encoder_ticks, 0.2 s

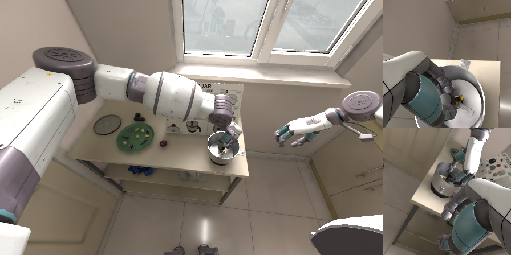R joints 43 94 -54 113 123 -50 -73, 443 -459 986, 1 0 -100, 27 96 0, 33, tips 22 31 153, 34 84 154, 9 85 154. L joints 97 13 -109 107 65 -55 41, 491 -189 926, -12 23 -97, -45 85 26, 23, tips 22 -36 153, 34 -79 155, 9 -79 154. Torso joints 549. Base. Camera 130 -5 1522, 63 -5 -78, -7 -100 0
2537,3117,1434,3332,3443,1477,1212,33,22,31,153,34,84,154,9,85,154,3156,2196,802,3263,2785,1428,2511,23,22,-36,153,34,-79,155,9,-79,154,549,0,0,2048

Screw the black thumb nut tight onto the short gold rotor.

2538,3118,1435,3333,3443,1477,1213,33,22,31,153,34,84,154,9,85,154,3179,2190,780,3233,2918,1504,2218,8,23,-50,150,32,-72,153,9,-74,152,548,0,0,2048
